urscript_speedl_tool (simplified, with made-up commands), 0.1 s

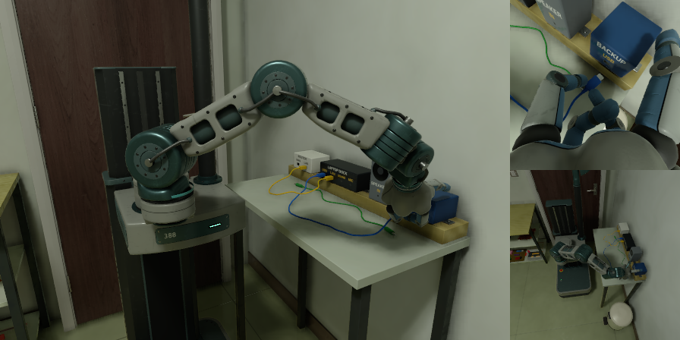R 375 352 776, 33 76 56, 45 39 -80, 9, tips 0 -31 160, 118 0 143, 0 -3 149, 24 0 98. Base. Camera 421, 0 28 96, 100 1 0

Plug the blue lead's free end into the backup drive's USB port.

speedl(in_tool([0.016, -0.003, 0.041, 0.32, -0.21, -0.44]), a=5)
rq_move(255)
set_thumb([0.000, 0.000, 0.000])
set_index([0.000, 0.000, 0.000])
set_middle([0.000, 0.000, 0.000])
set_ring([0.000, 0.000, 0.000])
set_base([0.000, 0.000, 0.00])
